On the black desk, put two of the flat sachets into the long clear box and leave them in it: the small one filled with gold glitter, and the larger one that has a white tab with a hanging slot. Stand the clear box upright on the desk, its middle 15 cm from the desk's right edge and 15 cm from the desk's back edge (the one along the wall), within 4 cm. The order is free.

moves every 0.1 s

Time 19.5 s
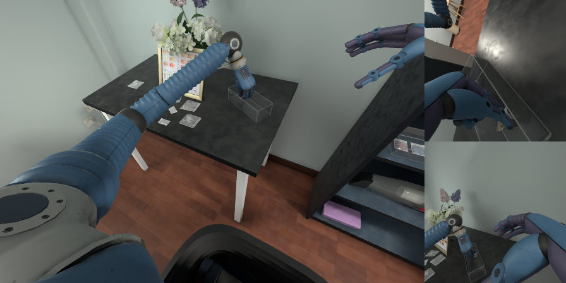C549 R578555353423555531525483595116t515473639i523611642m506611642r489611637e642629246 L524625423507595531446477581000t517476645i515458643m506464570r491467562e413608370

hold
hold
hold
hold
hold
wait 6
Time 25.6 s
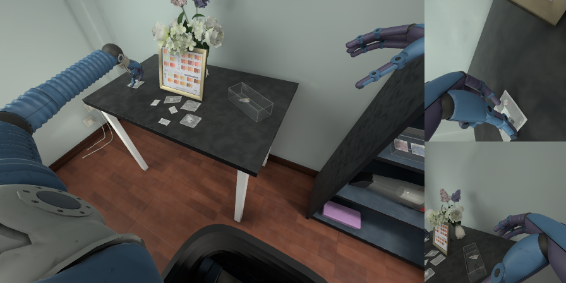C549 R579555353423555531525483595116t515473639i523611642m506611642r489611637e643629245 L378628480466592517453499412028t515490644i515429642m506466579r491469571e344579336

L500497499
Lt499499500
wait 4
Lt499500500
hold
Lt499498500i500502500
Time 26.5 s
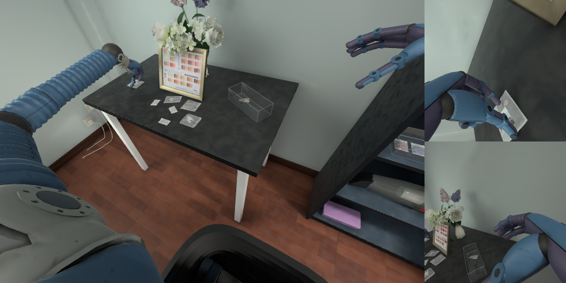C549 R579555353423555531525483595116t515473639i523611642m506611642r489611637e643629245 L378628480466592517453499412028t516490644i515429642m506466579r491469571e344579336

Lt499495500i500505500
Li500505500
Lt498495500i500505500
Lt498495500i500505500
Lt498495500i500505500
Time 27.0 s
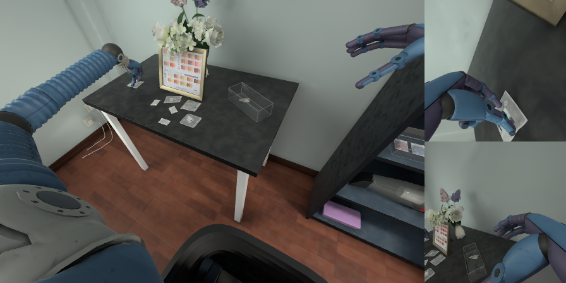C549 R579555353423555531525483595116t515473639i523611642m506611642r489611637e643629245 L378628480466592517453499412019t516484644i515436642m506465579r491469571e344579336

Lt499495500i500506500
Lt499495500i500506500
Lt499495500i500506500
Lt498495500i500506500
Lt498495500i500506500
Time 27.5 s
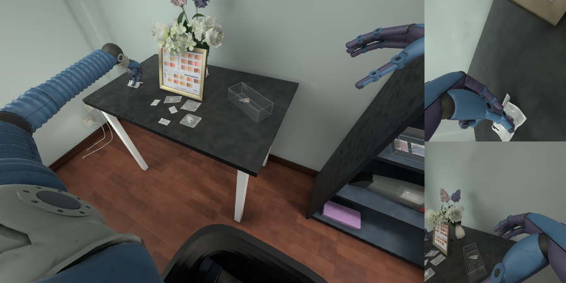C549 R579555353423555531525483595116t515473639i523611642m506611642r489611637e643629245 L378628480466592517453499412011t516480645i515444643m506465579r491469571e344579336

Lt498495500i500506500
Li500507499
Lt499495500i500507499
Li500506500
Li500505500
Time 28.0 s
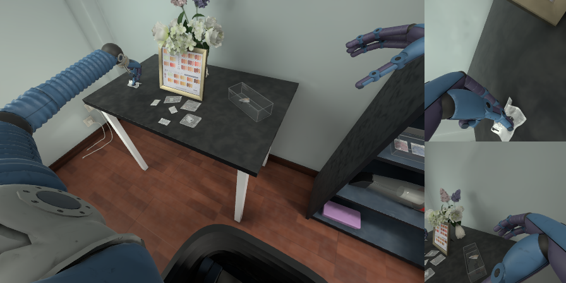C549 R579555353423555531525483595116t515473639i523611642m506611642r489611637e643629245 L378628480466592517453499412003t516477645i515455642m506464579r491469571e344579336

Lt498495500i500505500
hold
hold
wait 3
Lt499500500
Lt499496500i501506497m500501501r500500499
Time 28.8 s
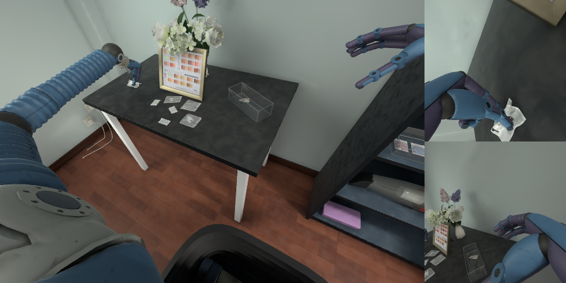C549 R579555353423555531525483595116t515473639i523611642m506611642r489611637e643629245 L378628480466592517453499412001t516477645i515458643m506465579r491469571e344579336

Lt499492500i502509495m500501498r500499497
Lt499488500i502511494m500500496r500500496
Lr500500496
Lm501500496r500499496
Lm501500496r500499496
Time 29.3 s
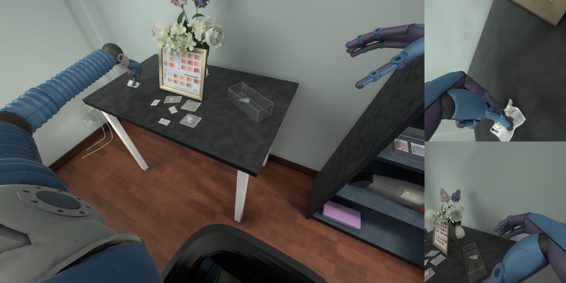C549 R579555353423555531525483595116t515473639i523611642m506611642r489611637e643629245 L378628480466592517453499412001t516477645i515459642m506464577r491468565e344579336

Lr500499497
Lm500500496r500499497
Lr500499497
Lm500500496r500499497
Lr500499497
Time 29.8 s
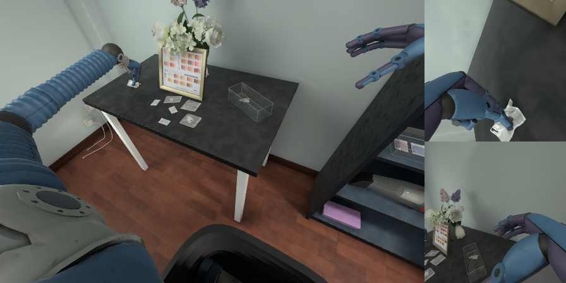C549 R579555353423555531525483595116t515473639i523611642m506611642r489611637e643629245 L378628480466592517453498412001t516477645i515459642m506463574r491466560e344579336

Lm501500496r500498498
hold
Lm500500496
hold
hold
Lm500500496
hold
hold
Lm501500497
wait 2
Lm500500497
hold
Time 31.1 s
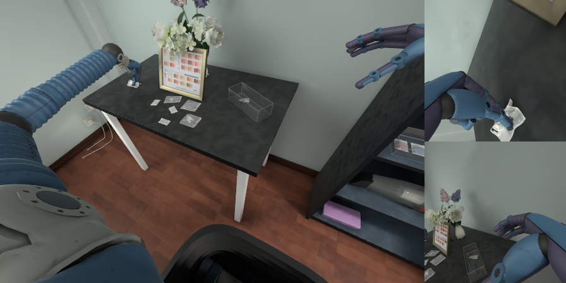C549 R579555353423555531525483595116t515473639i523611642m506611642r489611637e643629245 L378628480466592517453499412001t516477645i515459642m507462569r491464558e344579336

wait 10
Lm500501497
hold
hold
L500487498
L502475497500501501500
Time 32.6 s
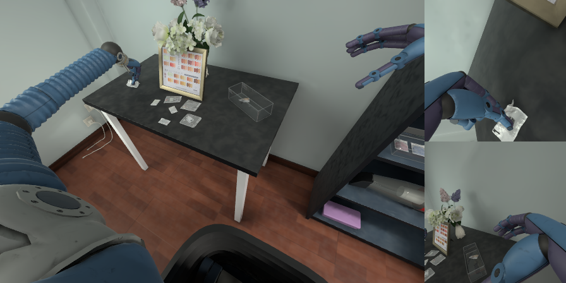C549 R579555353423556531525483595116t515473639i523611642m506611642r489611637e643629245 L378625480466592517453498412001t516476645i515459642m506462569r491464558e344578335

L509465490500504501500
L519464482499508501500
L528472473499513501500
L536484467498516502500
L540491465498518502500
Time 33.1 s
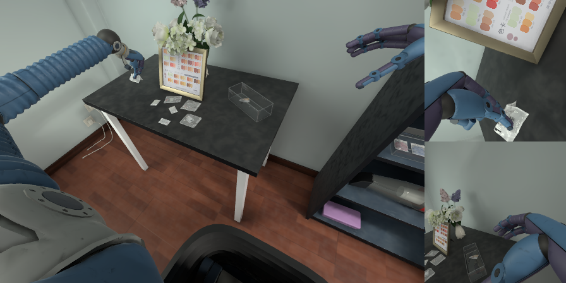C549 R579555353423555531525483595116t515473639i523611642m506611642r489611637e643629245 L392612468466591522436495423001t516476645i515459642m506462569r491464558e338565332

L541494465498519501500
L541495465498519501500
L540495465497518502500
L541495465497518502500
L542495467498519501500
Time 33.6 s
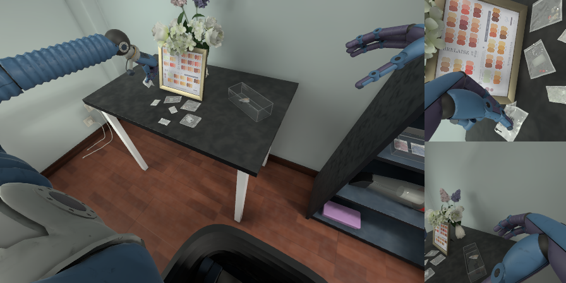C549 R579555353423555531525483595116t515473639i523611642m506611642r489611637e643629245 L414610451471591530414489450001t516476645i515459642m506462569r491464558e335550329

L542495469498519501500
L542494470498518501500
L543495471497518502500
L544495473497519502500
L545495475498519502500
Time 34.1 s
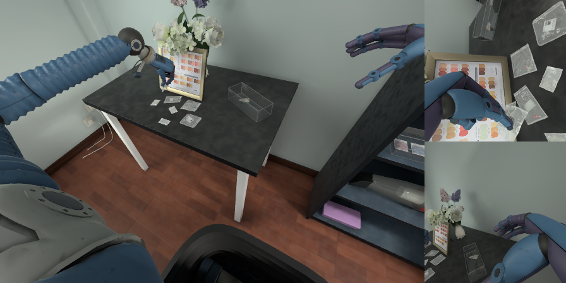C549 R579555353423556531525483595116t515473639i523611642m506611642r489611637e643629245 L438609437479591535403485482001t516476645i515458642m506462569r491464558e338565332

L545494476498518502500
L546494477498518502500
L547494479498518502500
L547495482498518502500
L548495484498518502500
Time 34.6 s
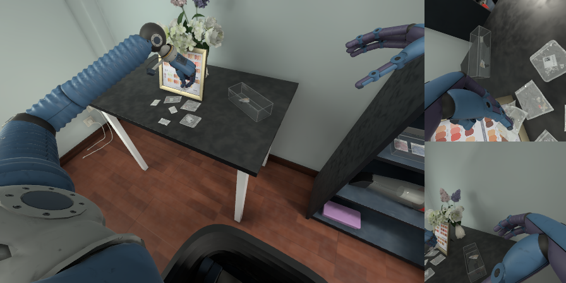C549 R579555353423556531525483595116t515473639i523611642m506611642r489611637e643629245 L463607426488592538403481516001t516476645i515458642m506462569r491464558e352586343

L548495485498518502500
L549494487498518503500
L550494489498518502500
L550494490498518502500
L550495492498518502500
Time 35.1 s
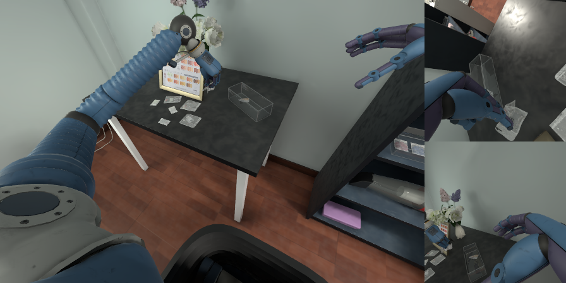C549 R578555353423556531525483595116t515473639i523611642m506611642r489611637e642629246 L490605421497593537415478548001t516476645i515458642m506462569r491464558e376598358

L551494493498518502500
L552494494498518502500
L552494495499518502500
L550495496499517502500
L547495497499516502500
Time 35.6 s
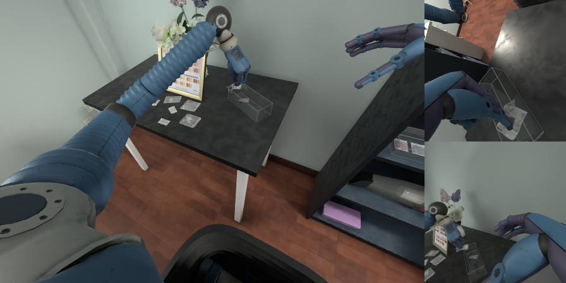C549 R578555353423555531525483595116t515473639i523611642m506611642r489611637e642629246 L518603419505594534437477574001t516476645i515459642m506462569r491464558e404601370

L538495497499513502500
L527496497499509501500
L514497498500505500500
hold
hold
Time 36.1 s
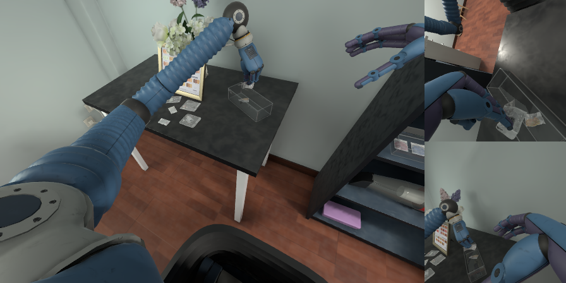C549 R578555353423555531525483595116t515473639i523611642m506611642r489611637e642629246 L528602418507594532446477581001t516476645i515458642m506462569r491464558e418601374

hold
hold
hold
hold
L499499499
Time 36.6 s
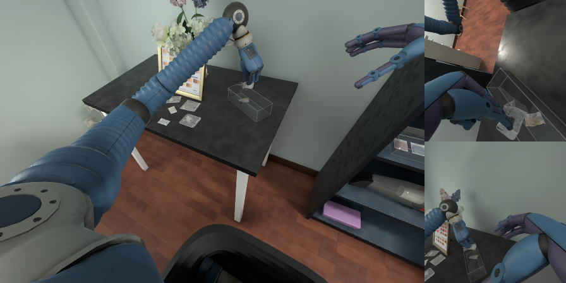C549 R578555353423555531525483595116t515473639i523611642m506611642r489611637e642629246 L528603418508594532446477581001t516476645i515458642m506462569r491464558e418601374

hold
hold
hold
hold
L500506499
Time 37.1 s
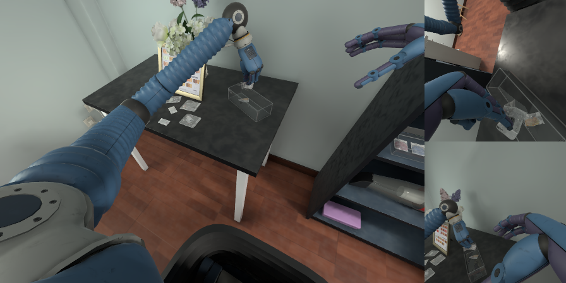C549 R578555353423555531525483595116t515473639i523611642m506611642r489611637e642629246 L527603418508594532446477581001t516476645i515458642m506462569r491464558e417601374

L500516499
L500525499
L500529499
L500530499
L500528499t500489500
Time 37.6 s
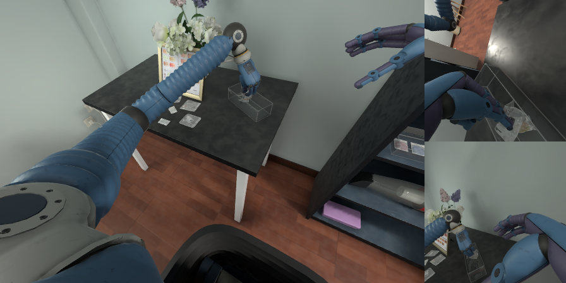C549 R578555353423555531525483595116t515473639i523611642m506611642r489611637e642629246 L527618418507594532446477581001t516476645i515458642m506462569r491464558e415607371

L500522499
L500515499
L501506499500501500500
hold
hold
